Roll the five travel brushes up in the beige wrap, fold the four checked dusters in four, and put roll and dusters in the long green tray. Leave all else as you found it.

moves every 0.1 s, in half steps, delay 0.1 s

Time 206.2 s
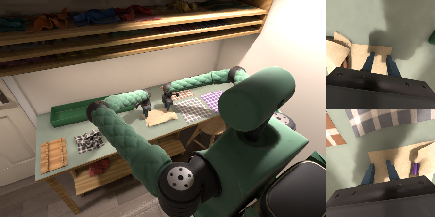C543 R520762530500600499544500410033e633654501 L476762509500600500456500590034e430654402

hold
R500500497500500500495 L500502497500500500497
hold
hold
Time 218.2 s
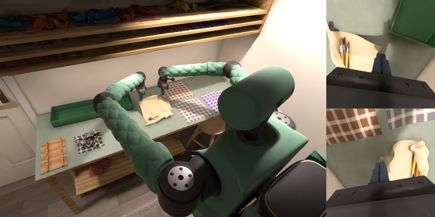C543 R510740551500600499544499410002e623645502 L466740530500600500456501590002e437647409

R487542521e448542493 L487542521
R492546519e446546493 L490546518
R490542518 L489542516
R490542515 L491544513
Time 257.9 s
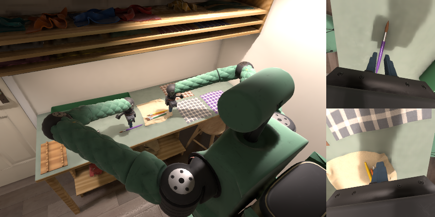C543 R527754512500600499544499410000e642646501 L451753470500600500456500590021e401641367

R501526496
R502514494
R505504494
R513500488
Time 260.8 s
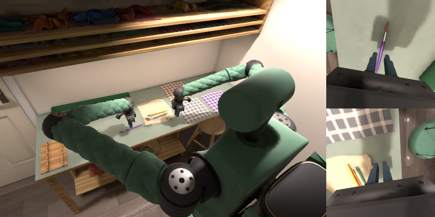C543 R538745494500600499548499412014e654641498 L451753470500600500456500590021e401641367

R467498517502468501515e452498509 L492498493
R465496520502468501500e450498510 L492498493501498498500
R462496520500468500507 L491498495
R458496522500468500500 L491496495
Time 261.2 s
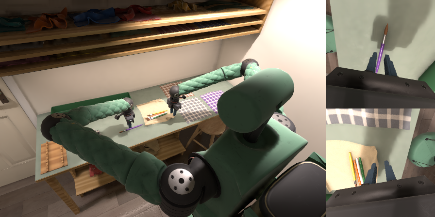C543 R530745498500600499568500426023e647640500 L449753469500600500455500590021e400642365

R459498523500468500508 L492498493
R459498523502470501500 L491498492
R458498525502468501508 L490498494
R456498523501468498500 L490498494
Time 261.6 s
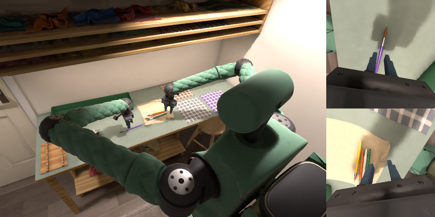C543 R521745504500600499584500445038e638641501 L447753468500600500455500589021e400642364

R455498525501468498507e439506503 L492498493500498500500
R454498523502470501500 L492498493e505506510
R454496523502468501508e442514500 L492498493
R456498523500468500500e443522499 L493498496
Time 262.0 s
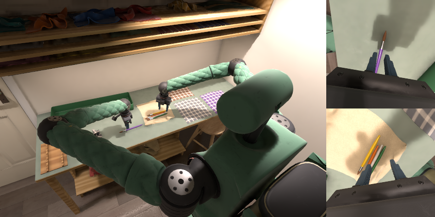C543 R511746510501600500594499467053e627640502 L445753467501600500454500589021e399642362

R461504521500470500507 L495504493
R459496523502470501500 L495496496
R462502520502468501509 L497500495
R458500522502468501500 L495500496
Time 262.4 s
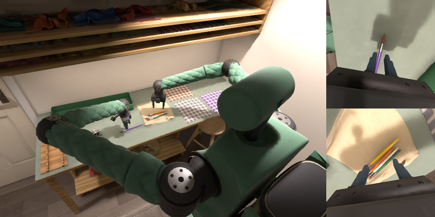C543 R501746515501600500600499491068e618643502 L443754466500600500454500589021e399641361

R456504523500468500508 L497502497500498500500
R454514523500468500500 L498504496
R454522523502470501509e431530488 L498504496
R456526520502468501500 L498506496
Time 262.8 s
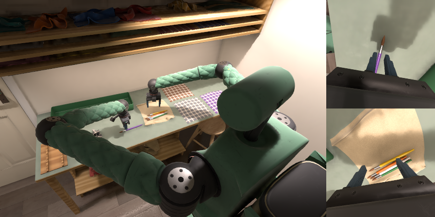C543 R491748521501600500599499516085e608646501 L442755466501600500454500589021e398642361

R463526518502468501506 L500508497
R477528512500472500500 L501510498
R488526505500478500500 L501510498
R497524503502488501500 L501512498
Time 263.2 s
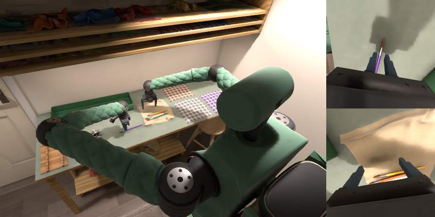C543 R483755525501600500592499539100e598652499 L442757466501600500454500589021e398644361

R500524500 L503514500
R503524500 L503516500
R503518500e477522493 L501514498
R503510500 Le508510518
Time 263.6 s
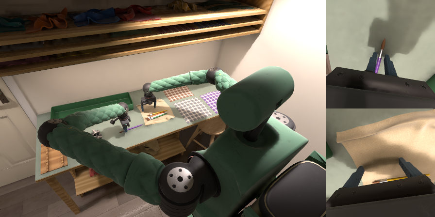C543 R482761525501600500590499544100e596656498 L442761466501600500454500589021e399646361

R501500498
R504500498500500500500 L503496500
hold
hold
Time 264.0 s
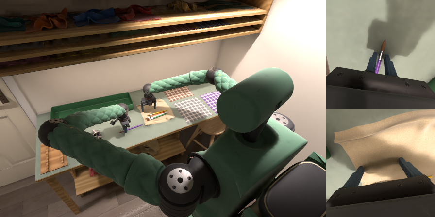C543 R482762526500600500590500544100e596655498 L442762465501600500454500589021e399646362

hold
L504494501
hold
hold
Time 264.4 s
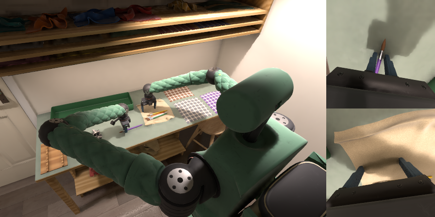C543 R482762526500600500590500544100e596655498 L442762466501600500454500589021e399646362

hold
L503496500499500502479
hold
hold
L501498498
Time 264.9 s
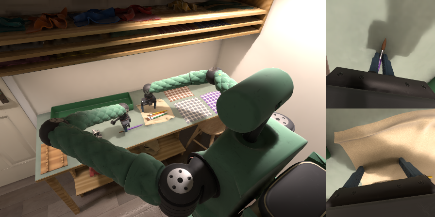C543 R482762526500600500590500544100e596655498 L442762466500600499454501589011e399646363

hold
hold
L500496500502504501500
L500496500502508501500
L500494500500510500500
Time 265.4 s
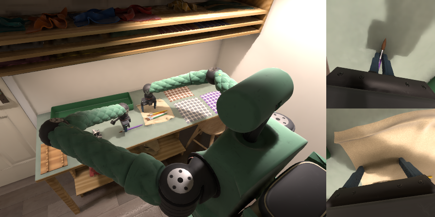C543 R482762526500600500590500544100e596655498 L442762466500600500455500590010e399646363

L500494500500510500500
L502494501500510500500
L502494501500510500500
hold
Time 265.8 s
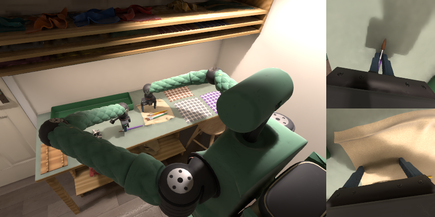C543 R482762526500600500590500544100e596655498 L442762466500600500463500593010e399646362

hold
hold
L511496502
L520496504
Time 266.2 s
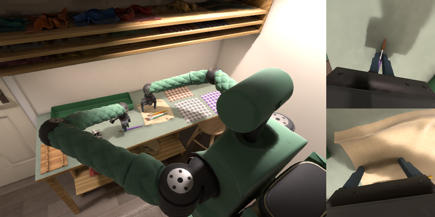C543 R482762526500600500590500544100e596655498 L442761466500600500464500593010e399646362

L526498507
L528498508
L529496509
L531496510
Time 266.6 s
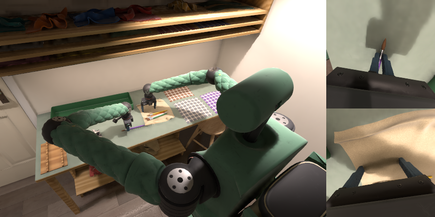C543 R482762526500600500590500544100e596655498 L446761468500600500464500593010e401646365

L534496513e520510535
L536498513e521510537
L539496513e521510537
L544498514
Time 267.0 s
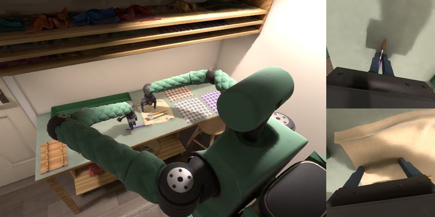C543 R482762526500600500590500544100e596655498 L454761471500600500464500593010e403646370

L542496515
L541496517
L542498515
L541496514
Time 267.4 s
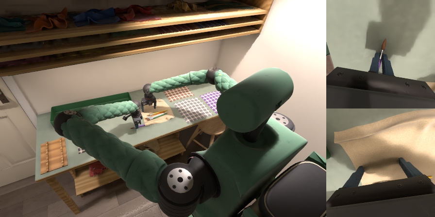C543 R482762526500600500590500544100e596655498 L463761475500600500464500593010e407647376

L538496514e524512534
L535498511e524510534
L531498510
L525496508
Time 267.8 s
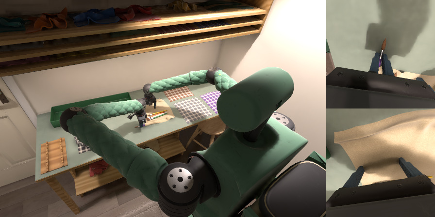C543 R482762526500600500590500544100e596655498 L471761478500600500464500593010e411647382

L513496503
hold
hold
L501496498
L503496497
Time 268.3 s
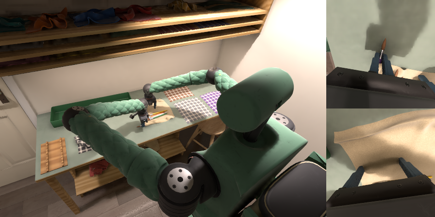C543 R482762526500600500590500544100e596655498 L473761478500600500464500593010e412648384

L505496494500498500500
L506496490500494500500
L508496488500492500500
L509498487500492500500
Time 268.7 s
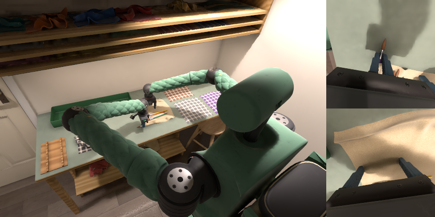C543 R482762526500600500590500544100e596655498 L474761478500600500462500592010e412648383

L510498482500494500500
L511498481500494500500
L510496482500492500500
L510496482500492500500
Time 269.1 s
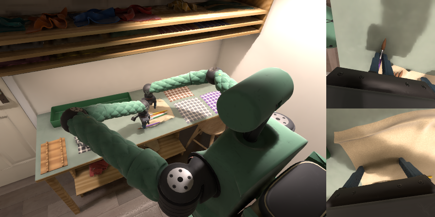C543 R482762526500600500590500544100e596655498 L476761474500600500456500590010e411648382

L511496484500494500500e505502507
L511498484500494500500e505502507
L510498485500492500500e502508501
L509498484500492500500e503516503
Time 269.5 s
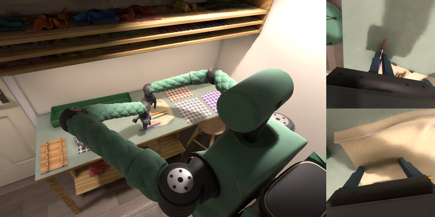C543 R482762526500600500590500544100e596655498 L478761470500600500452500587010e410646381

L509496487500494500500
L506498490500494500500
L505498494
hold
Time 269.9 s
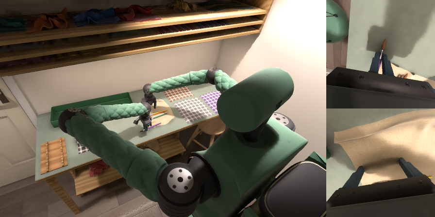C543 R482762526500600500590500544100e596655498 L480761468500600500447500585010e410647380

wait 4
L500498497
hold
hold
hold
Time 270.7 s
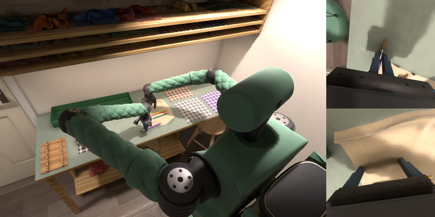C543 R482762526500600500590500544100e596655498 L480761468500600500447500585010e409647380

L506496502500488500500
L512496508500480500500
L518498510500484500500
L521498510500490500500
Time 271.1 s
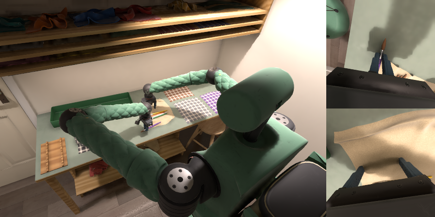C543 R482762526500600500590500544100e596655498 L481761469500600500440500580010e410648381

L522496511502494501500
L524496512e522506529
L528498513
L531496516
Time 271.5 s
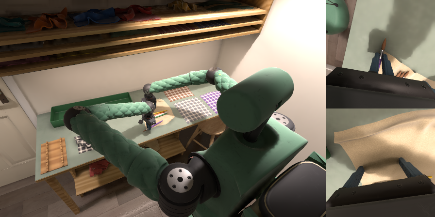C543 R482762526500600500590500544100e596655498 L486761472500600500437500578010e413648385

L532496515
L535496514
L532498515500498500500
L534498516
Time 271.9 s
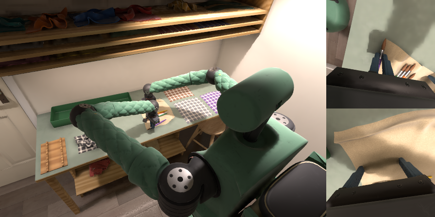C543 R482762526500600500590500544100e596655498 L493761475500600500437500577010e417649390

L534498516
L534496516e528514529
L532496515e529510530
L531496513
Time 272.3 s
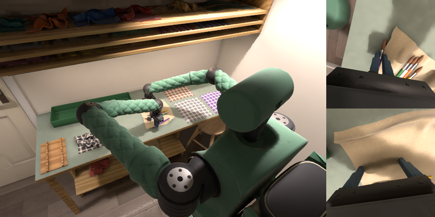C543 R482762526500600500590500544100e596655498 L501761479500600500436500577010e422650395

L528498511
L523498510
L520496507
L519496506
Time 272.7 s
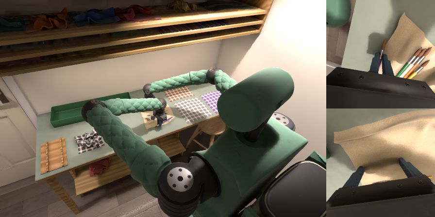C543 R482762526500600500590500544100e596655498 L506761482500600500436500577010e426651399

L513496503
L507498501
L504498498500502500500
L504498493500504500500
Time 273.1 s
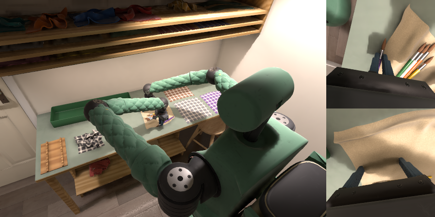C543 R482762526500600500590500544100e596655498 L509761483500600500436500577010e428652401

L503496487500506500500
L506496484500508500500
L508496481500508500500e503504503
L510496479500508500500e503502503
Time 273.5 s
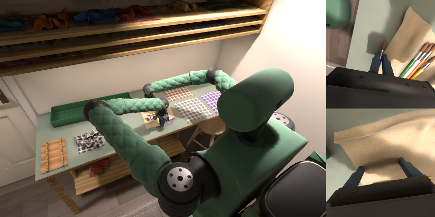C543 R482762526500600500590500544100e596655498 L510761481500600500440500580010e428652401

L509496484500508500500
L507498485500508500500
L503498490500506500500
hold
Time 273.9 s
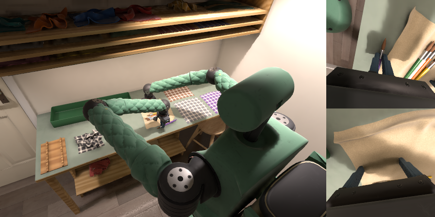C543 R482762526500600500590500544100e596655498 L512761477500600500445500584010e428650401

hold
hold
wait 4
L481496489500498500500
L462496480500496500500
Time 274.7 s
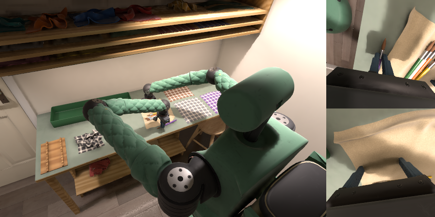C543 R482762526500600500590500544100e596655498 L511761477500600500445500584010e428650401

L453496475501496498500
L450496475500494500500e474498472
L453496481500492500500
L455496485500490500500
